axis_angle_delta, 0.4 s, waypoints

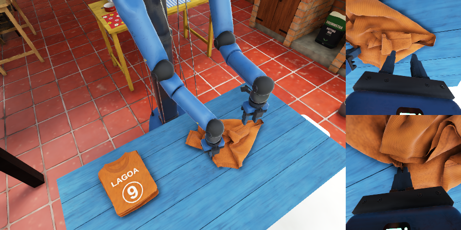R 560 -126 796, 1 2 -100, 30 95 3, 3. L 568 85 910, 0 0 -100, 35 94 0, 41. Base. Camera 863 -468 1676, -55 28 -79, 54 84 -7

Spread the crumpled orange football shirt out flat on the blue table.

right position: 0.0 -0.5 0.6; rotation: 1.00 0.01 -0.05 9.1; gripper: 0.0
left position: 0.5 -4.5 -1.3; rotation: 0.90 -0.28 0.33 0.1
base: 0.0 0.0 0.0
